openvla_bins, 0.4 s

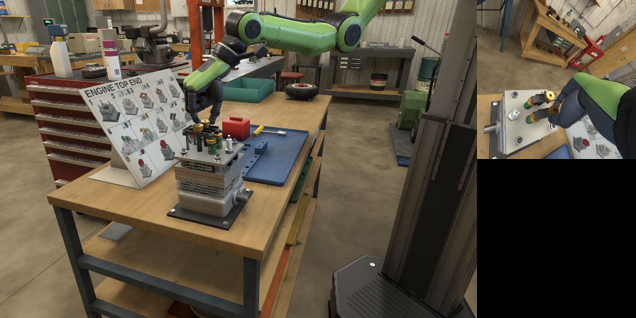R -80 -90 692, -3 87 49, -89 20 -41, 8, tips 16 29 124, 16 60 125, 7 44 72, -10 40 64. Base. Camera 1240, -1 -91 -42

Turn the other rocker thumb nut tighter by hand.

128 128 128 128 128 128 0 130 133 124 129 123 123 128 128 126 128 128 125 128 128 128
